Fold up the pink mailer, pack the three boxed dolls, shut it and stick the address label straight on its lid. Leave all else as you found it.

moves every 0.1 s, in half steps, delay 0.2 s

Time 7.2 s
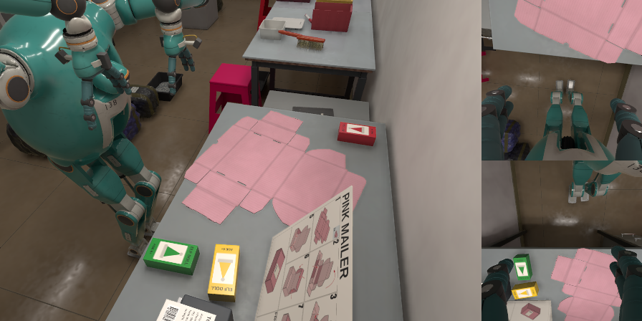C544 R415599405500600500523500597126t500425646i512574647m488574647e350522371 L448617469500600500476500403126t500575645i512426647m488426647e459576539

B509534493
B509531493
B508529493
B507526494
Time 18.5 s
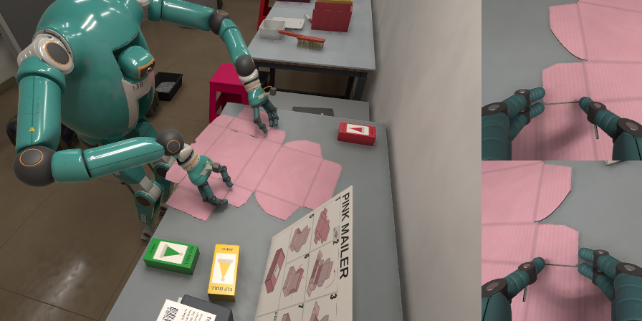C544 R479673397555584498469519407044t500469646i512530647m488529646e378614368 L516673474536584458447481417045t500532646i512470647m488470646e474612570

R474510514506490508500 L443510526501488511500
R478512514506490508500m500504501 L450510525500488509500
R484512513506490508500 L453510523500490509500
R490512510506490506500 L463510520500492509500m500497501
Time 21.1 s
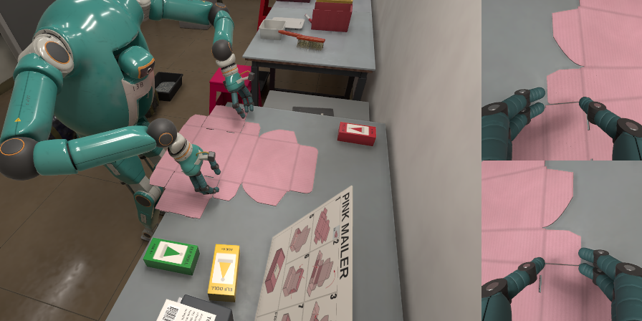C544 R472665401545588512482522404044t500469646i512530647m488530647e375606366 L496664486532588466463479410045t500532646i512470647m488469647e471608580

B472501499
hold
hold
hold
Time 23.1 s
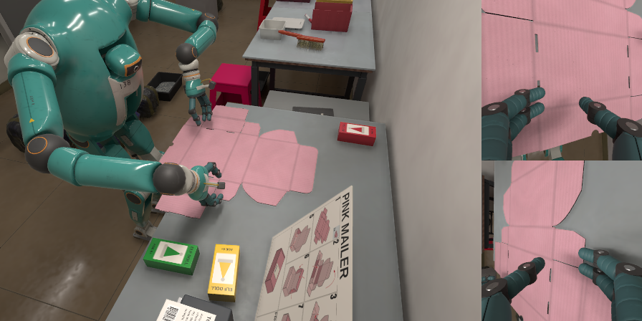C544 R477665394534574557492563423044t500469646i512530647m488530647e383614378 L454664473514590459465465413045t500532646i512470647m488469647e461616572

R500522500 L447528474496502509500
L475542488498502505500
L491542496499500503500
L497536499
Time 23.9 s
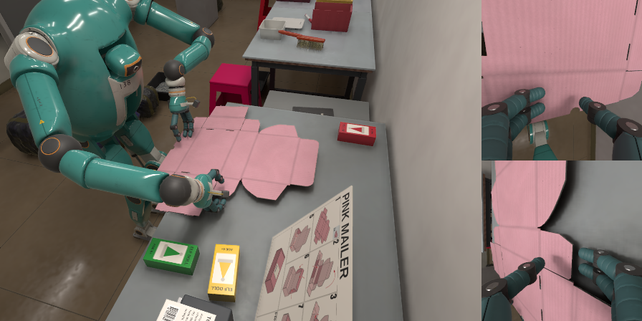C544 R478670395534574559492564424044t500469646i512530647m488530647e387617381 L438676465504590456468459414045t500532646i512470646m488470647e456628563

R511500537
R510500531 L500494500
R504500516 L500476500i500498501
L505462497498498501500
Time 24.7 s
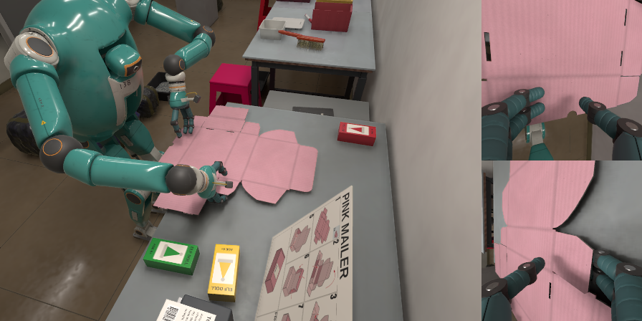C544 R480670402533574559492564424045t500469646i512531647m488530647e387618381 L441669464505589455472458414045t500532646i512469647m488470647e457625563

L593496457488442511500
L592494455487442509500
L588496457485444510500
L578502463487452509500
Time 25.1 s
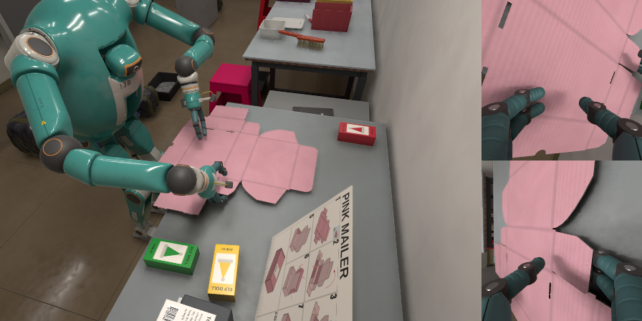C544 R480670402533574559492564424045t500469646i512531647m488530647e387618381 L461666454518586451515449415045t500532646i512470647m488470647e456626557

L553512476492466507500
L527522488496482502500
L510530497497492499500
Ri500500499 L501534502
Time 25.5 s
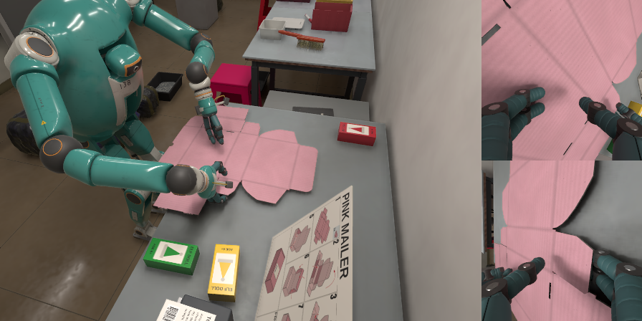C544 R480670402533574559492564424045t500469646i512531647m488530647e387618381 L474669449526584452540445426045t500532646i512470647m488470647e454629551

L499536503
L499536503i500498500m500498500
Ri500498500 Li500495501m500495501
Ri500497500 L502528499i500491502m500491503
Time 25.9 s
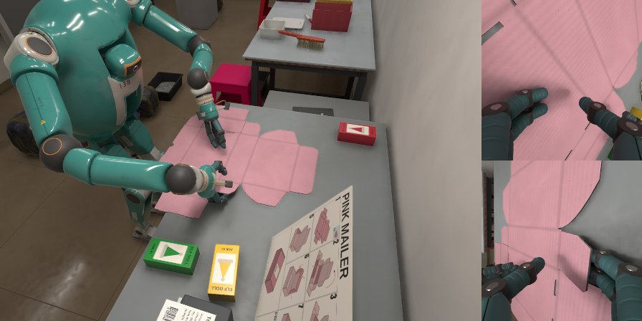C544 R480670402534574559492564424046t500469646i512532646m488530647e387618382 L474673449527583451540444427038t500532646i512476645m488476644e453631551

Li500488503m500488504
Ri500496500 Li500486504m500486504
L501526497500500500500i500485504m500484505
Li500483504m500483505
R508496498 L501526497i500482504m500481505
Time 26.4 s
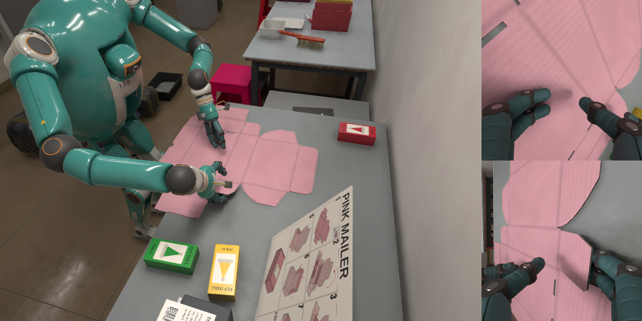C544 R479671402533574559492564424045t500469646i512531647m488530647e387619382 L474673449527584452540445427037t500532646i512478644m488478644e453631551

R510494497i500497499 Li500480504m500480505
Li500479504m500479505
Li500479504m500478504
Li500478503m500477504
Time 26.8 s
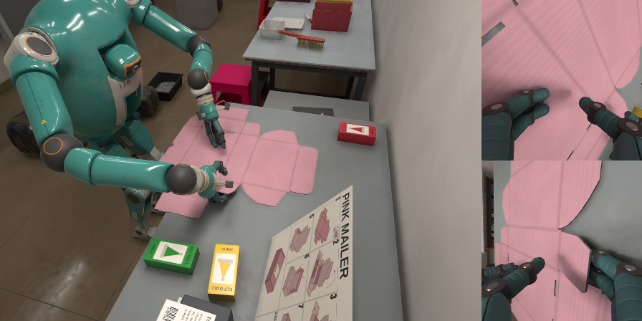C544 R480670402533574559492564424044t500469646i512530647m488530647e388618382 L474672449526584452540445427039t500532646i512475645m488476645e453631551

Ri500498500 Li500478503m500477504
R504496500498500501500 Li500477503m500476503
R510480510481504503500 Li500476502m500475503
R517464523464508506500 Li500476502
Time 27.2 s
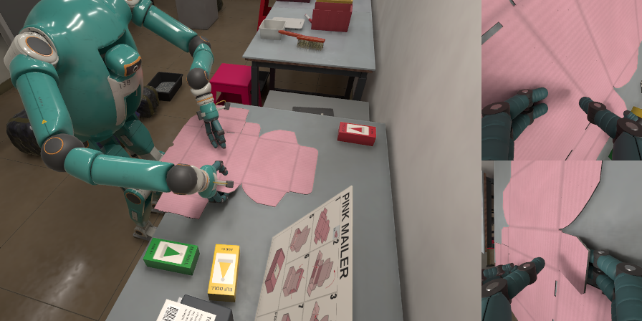C544 R480670402533574559492564424044t500469646i512530646m488530647e388618382 L474672449527583452540445427041t500532646i512473646m488474646e453630551

R521460539458510507500 Li500476502m500474502
R521466548458510507500 Li500476502
R522478554463510507500i500498500 Li500475502m500474502
R521486557467510506500 Lm500474502
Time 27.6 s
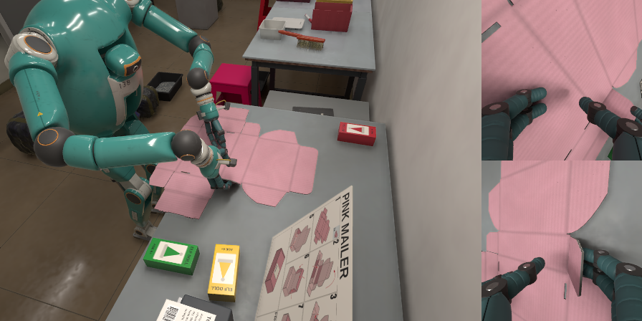C544 R483664408533587536485543411044t500469646i512530647m488530647e389611380 L474672448527583451540444427043t500532646i512472646m488472646e453630551

R520498558478506505500 Li500475501m500473502
R521508555488504504500
R520520553493502504500 Li500474501m500473502
R518530550493502504500i500501500 Lm500473502
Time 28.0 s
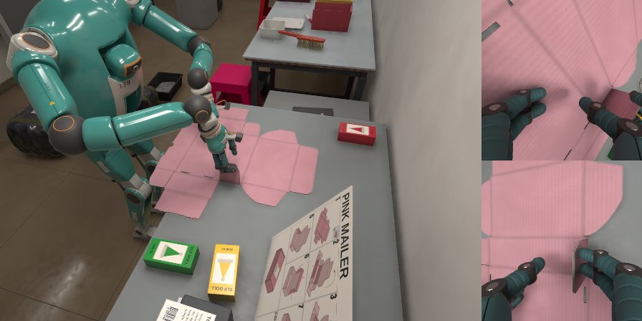C544 R487662420531594515479523405044t500469646i512529647m488531647e398606383 L474672448527583451540444427043t500532646i512471646m488471646e453630551

R515540540494502501500m500498500 Lm500472502
R512546530496502500500 Li500474501
R507534517m500497500
R505514504498500501500
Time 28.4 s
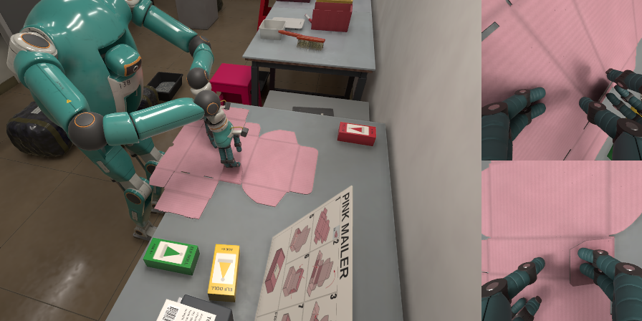C544 R490670431530595510477517404045t500469646i512530647m488531647e406610392 L474671448527583451540444427044t500532646i512470646m488471646e453630551

R503508501m500498500 Li500474501m500472501
R503510501 Lm500472501
R503512501 Li500474501
R502506499m500498500 Lm500471501
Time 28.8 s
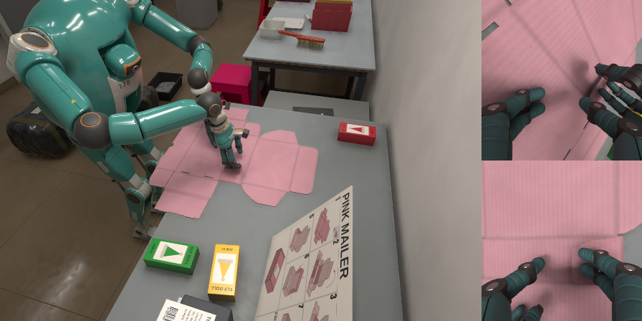C544 R490671431529595508476515404044t500469646i512530647m488531646e407610393 L474671448527583451540444427045t500532646i512470647m488470646e453630551

R497480481506498499500
R490452460510498497500
R484446436512498496500 Li500474501
R478462426514496497500m500501501
R472484422525496496500
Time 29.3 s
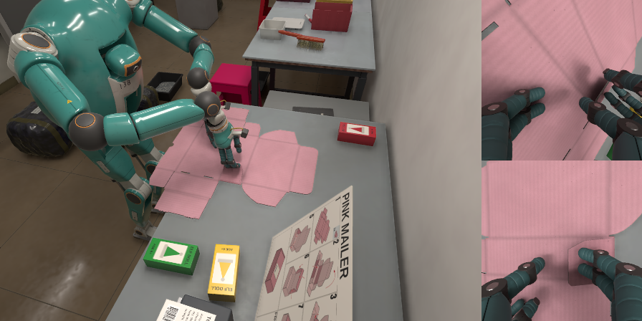C544 R489666427530595511477518404044t500469646i512530647m488529646e404608389 L474671448527583451540444427045t500532646i512470647m488470646e453630551

R462498430536500494500m500501500 Lm500471501
R439498463541518501500
R416488500542536507500
R402490525541542509500
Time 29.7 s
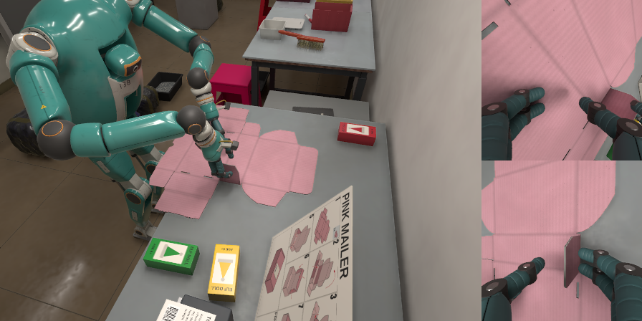C544 R481661411533589531478539411044t500469646i512530647m488530647e386607377 L474671448527583451540444427045t500532646i512469647m488470646e453630551

R398500534542542511500
R397510544542542511500
R396516552542542511500
R395520554540540510500
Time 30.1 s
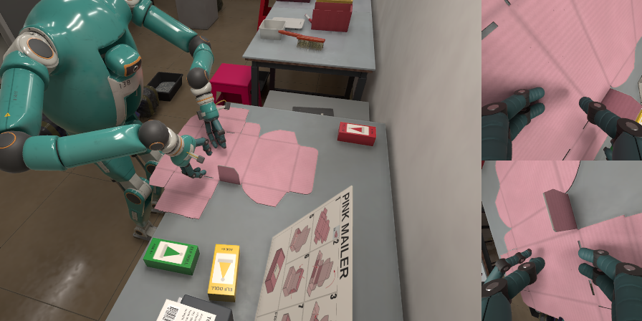C544 R459660417539579547450561438044t500469646i512530647m488530646e362605369 L474671448527583451540444427045t500532646i512469647m488470646e453630551

R395520554540540510500
R396520556540540510500 Lm500471501
R404524554539538509500
R427538546529528507500e455506509
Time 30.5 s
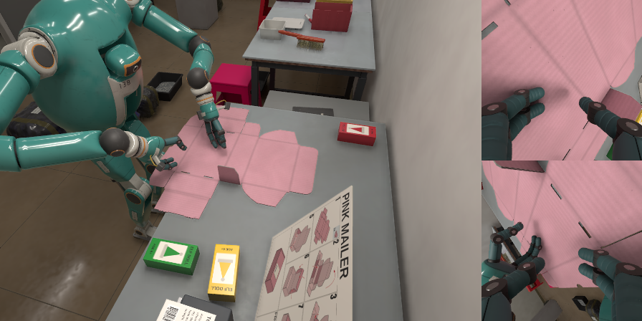C544 R438662428548569554433569472044t500469646i512530647m488530646e345600367 L474671448527583451540444427045t500532646i512469647m488470646e453630551

R456554537519516506500
R482566530
R502566521 Li500475501
R525548512
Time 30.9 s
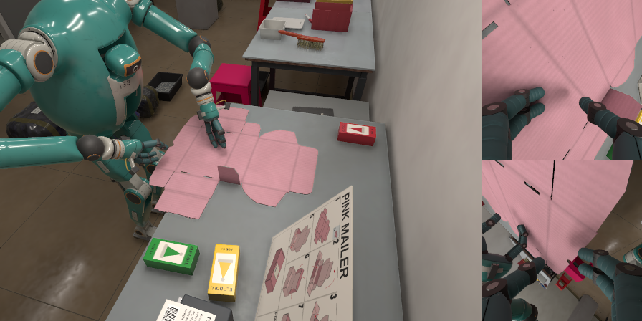C544 R422671439557559557426567504044t500469646i512530647m488530646e333604370 L474671448527583451540444427045t500532646i512469647m488470646e453630551

R544524501
R550502496498500501500
R543488495496500502500
R526468497492500502500e518492495
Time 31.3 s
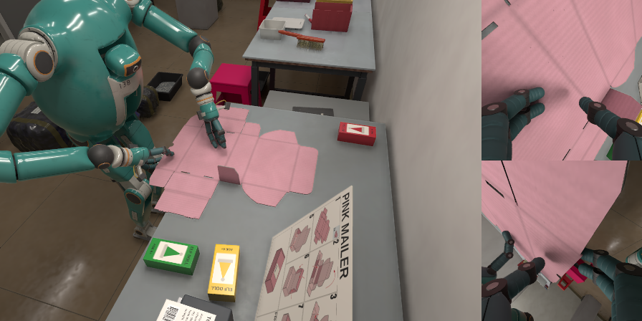C544 R426679442557559557426568504044t500469646i512530647m488530646e335614372 L474671448527583451540444427045t500532646i512469647m488470646e453630551

R510452501488498502500
R509444504482498505500
R518444504477498508500
R529444503473494510500
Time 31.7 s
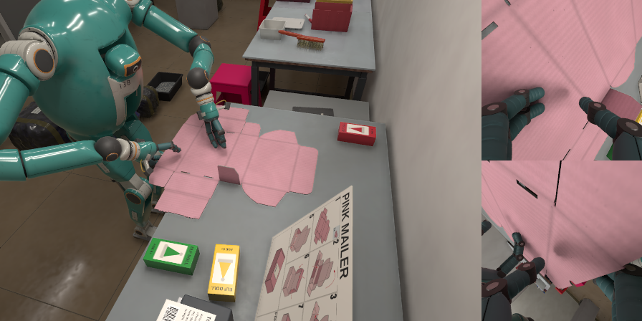C544 R432673441556563554426567499045t500469646i512531647m488531647e339613371 L474671448527583451540444427045t500532646i512469647m488470646e453630551

R538450500471490509500m500497500
R547458499466480509500i500494499m500496500 Lm500470501
R554468498463470511500i500489498 Li500476501
R559480495465466515500i500485498
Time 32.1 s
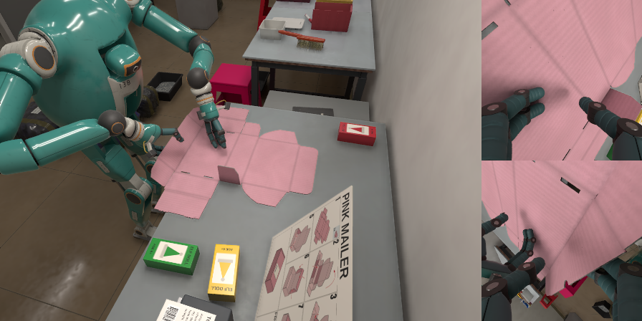C544 R437663441550575543422561483050t500469646i512539648m488533647e350612370 L474671448527583451540444427045t500532646i512469647m488470646e453630551

R562494494469468514500i500483497m500500499
R561512492474472514500i500482497m500501500
R555522493478476514500i500484496m500501500
R534520495487484509500i500488497
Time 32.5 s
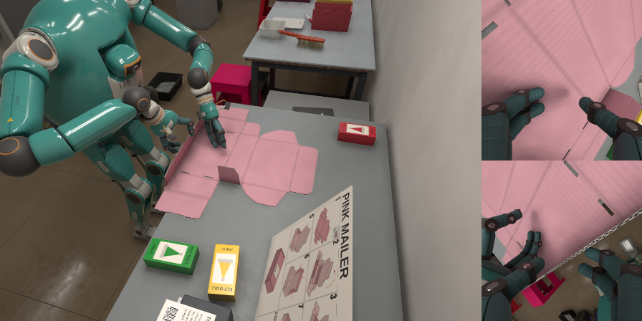C544 R447659441534589531425546452047t500469646i512537647m488529647e372611373 L474671448527583451540444427045t500532646i512469647m488469647e453630551

R516512496
R511510494i500491499 Lm500471501
Li500477501
R506508494503502496500t500505500i500493501m500496500
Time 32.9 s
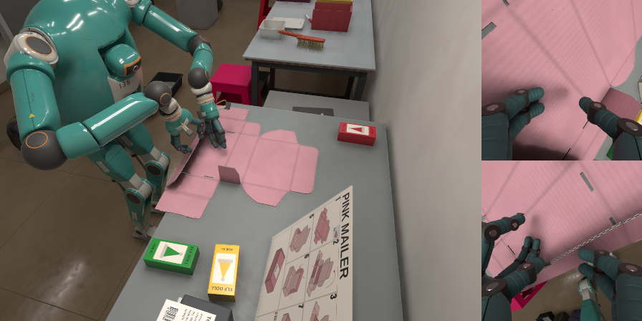C544 R453661440524594525428534440044t500469646i512529645m488530647e383611377 L475671448527583451539444427046t500532646i512469647m488469647e453630551

R480498497513512491500t500506500i500496502m500495500
R451492502525526482500m500495500
R431502503535534481500t500504500i500496501m500495500
R430508501539536484500t500506498i500497499m500496499 Li500478502
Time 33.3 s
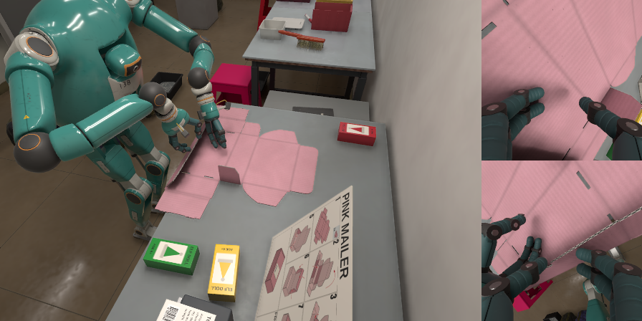C544 R451659440530591528426541447036t500473646i512526646m488527647e379611375 L475671448527583451540444427046t500532646i512469647m488469647e453630551

R444482494533528489500t500511497i500493498m500492498e395464477
R467448486518514495500t500499500i500499500m500499500e438436481
R504442473499496498500t500496501m500501501 Li500478501
R535456463485480501500m500503501
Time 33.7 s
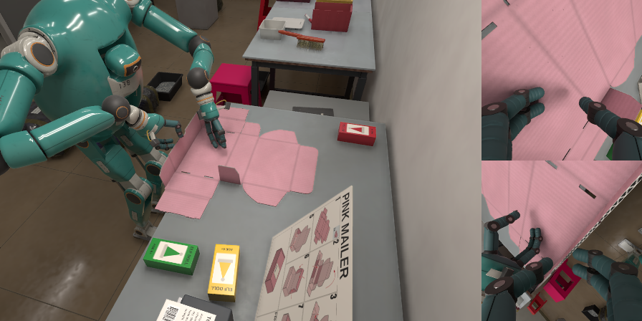C544 R438655440547579540422558477022t500481644i512521646m488520645e355608369 L475671448527583451540444427046t500532646i512469647m488469647e453630551

R565480451472466504500
R582502446463456504500
R590514444459452504500 Li500479501
R590516444459452504500
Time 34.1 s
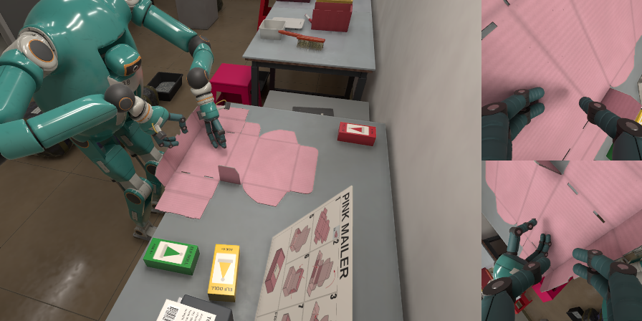C544 R449648430538586534430551450029t500476645i512522646m488523646e364601369 L475671448527583451540444427046t500532646i512469647m488469647e453630551

R590516444457452505500
R590516444459454504500 Lm500471501
R590516444458454502500
R582516446460456501500
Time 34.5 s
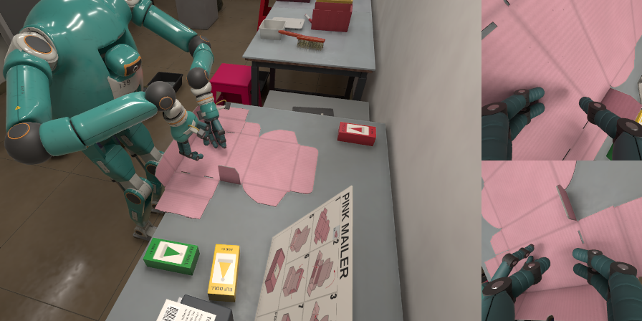C544 R468651418526595518453528416029t500476645i512522646m488523647e386602376 L475671448527583451540444427046t500532646i512469647m488469647e453630551

R551512468475472500500
R518506488
R504502495497500499500
R503502496 Li500480501
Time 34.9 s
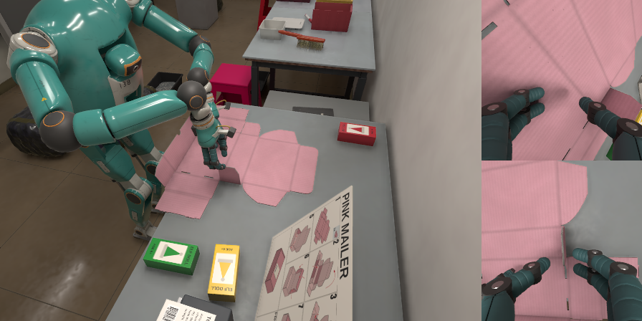C544 R479653411523597505473511404029t500476645i512522646m488523647e396601381 L475671448527583451540444427046t500532646i512469647m488469647e453630551

hold
hold
hold
R502504499
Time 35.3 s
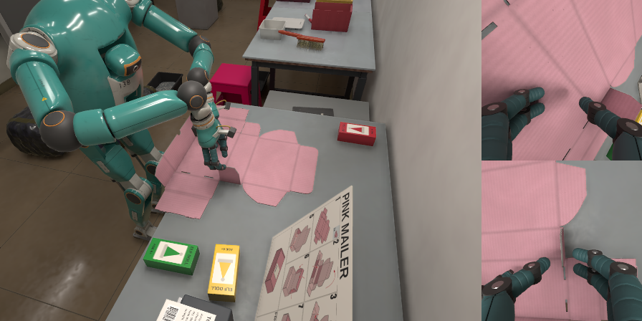C544 R480653411523597504472511405029t500476645i512522646m488523647e396601381 L475671448527583451540444427045t500532646i512469647m488469647e453630551

R500506500 Lm500471500
R500506500
hold
hold
R506522506488498504500t500504500i500495500m500495500
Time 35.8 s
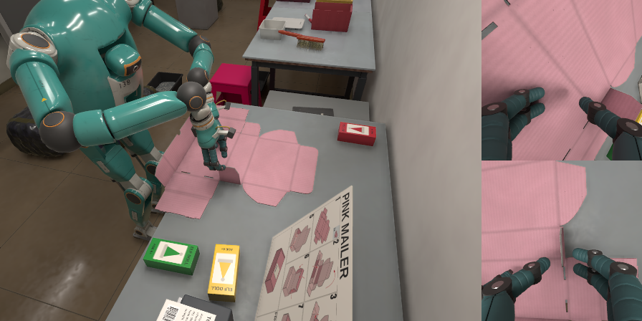C544 R479654411523597504472511405029t500476645i512522646m488523647e396601381 L475671448527583451540444427045t500532646i512469646m488470646e453630551

R509542513479498507500
R508548511485500506500t500504500i500495500m500495500
R505542502493500504500t500504500i500495500m500495500
R502528499498500501500t500504500i500495500m500495500
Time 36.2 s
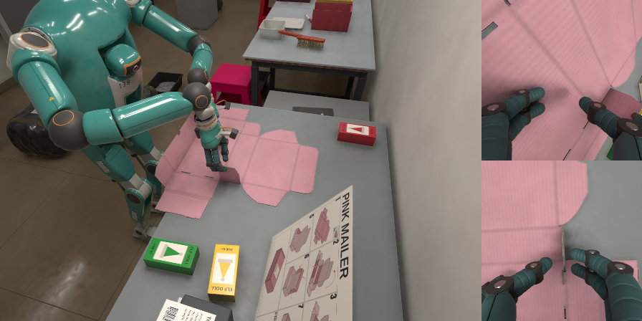C544 R480659412520598495473501404022t500479645i512519647m488519647e399603384 L475671448527583451540444427045t500532646i512469646m488470646e453630551

R502512499t500504500i500495500m500495500 Li500480502
Rt500504500i500495500m500495500 Lm500470501
Rt500504500i500495500m500495500
Rt500504500i500495500m500495500
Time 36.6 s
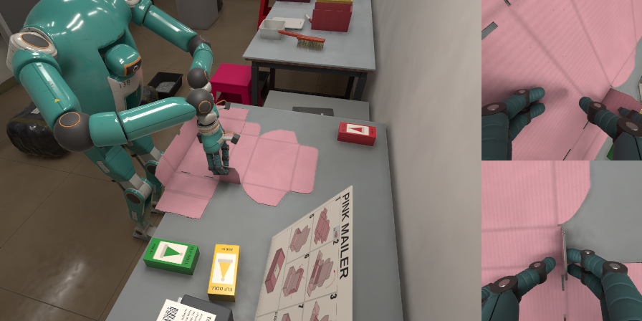C544 R480664412520598494473499404011t500484645i512513647m488513647e400605385 L475671448527583451540444427045t500532646i512469646m488470646e453630551

Rt500504500i500495500m500495500
Rt500504500i500495500m500495500
Rt500504501i500496500m500495500
Rt500501500i500499499m500499499
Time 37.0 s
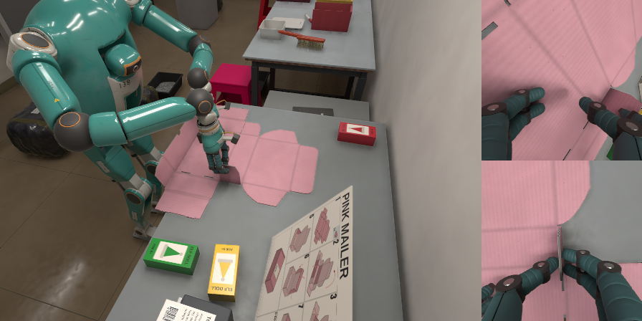C544 R480664412520598494473500404001t500489645i512507647m488508647e400605385 L475671448527583451540444427045t500532646i512469646m488470646e453630551

Rt500509495i500493496m500493496
Rt500518489i500486492m500486492 Lm500469501
Rt500523486i500481490m500481490
hold
Rt500521488
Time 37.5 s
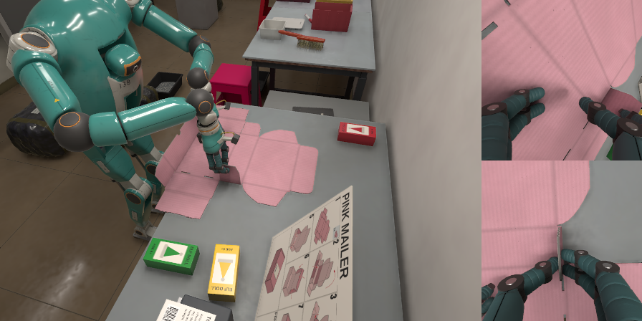C544 R480664412520598494473500404000t500491645i512506646m488506646e400605385 L475671448527583451540444427045t500532646i512469646m488470646e453630551

R501500502
R501498502
hold
hold
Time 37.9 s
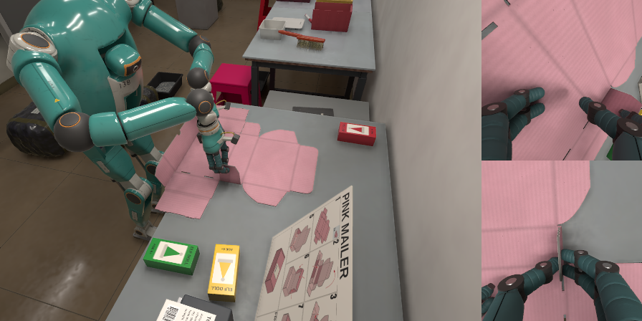C544 R480664412520598494473499404000t500491644i512505646m488506646e400605385 L475671448527583451540444427045t500532646i512469647m488470646e453630551

R493498499498500483500
R482496501498500467500
R475496500497498461500
R476498502497498461500
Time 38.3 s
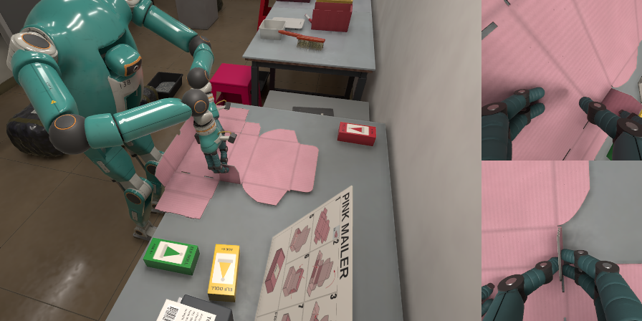C544 R479663413528596493472501404000t500491644i512505646m488506646e398605384 L475671448527583451540444427045t500532646i512469647m488470646e453630551

R472502504498496462500
R470504503499494464500
R464508506498494476500
R464512508498494488500
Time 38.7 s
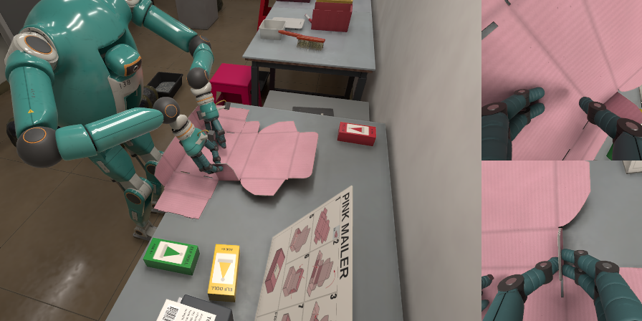C544 R474663413554583492476507403000t500491644i512506646m488506646e383607376 L474671448527583451540444427045t500532646i512469647m488469646e453630551

R468518508496494497500 Li500481502
R469524510495496503500
R471532518492508507500
R475538525490520510500 Lm500471501
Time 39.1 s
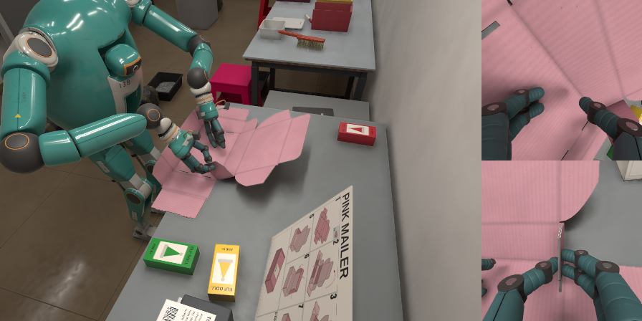C544 R468664415563577492480506402000t500491644i512505645m488505646e373609372 L474671448526583451540444427046t500532646i512469647m488469646e453630551

R485540526490530510500
R493540524491536509500i500484493
R496542522494538510500 Li500482502
R500542521496538509500 Lm500471501
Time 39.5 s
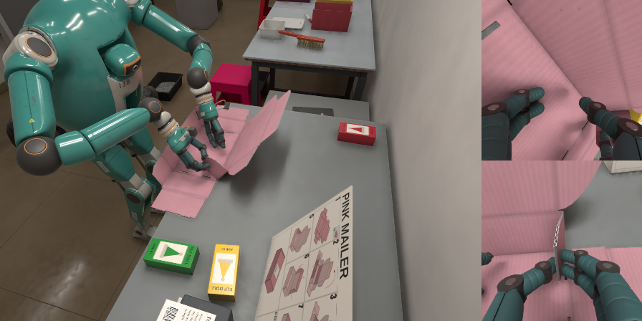C544 R465666419560577476464500407000t500490645i512504644m488505646e378615376 L474671448526583451540444427046t500532646i512469647m488469646e453630551

R502540517499536507500e553528544
R504540512501532506500e548510533
R502540504501520506500e528502519
R501544497e510500506
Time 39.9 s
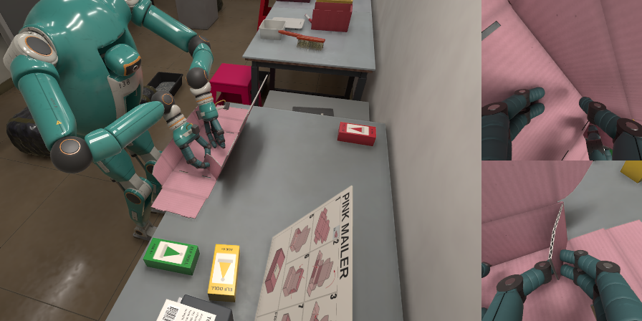C544 R465670424550576459438498421000t500490645i512504643m488504645e392624387 L474671448527583451540444427045t500532646i512469647m488469646e453630551

R499546494504500507500e502498499
R501544490e499498498
R504536491 Lm500471501
R504536491 Li500481501
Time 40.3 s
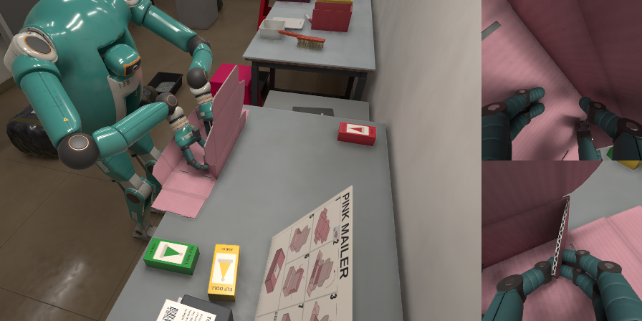C544 R464674425549577458436499423000t500490645i512506644m488503645e393623388 L474671448527583451540444427045t500532646i512469647m488469647e453630551

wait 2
L501518502503502501500
L501496502503504501500
L505482513501506502500i500483501
L513480536502508504500i500491500m500479500
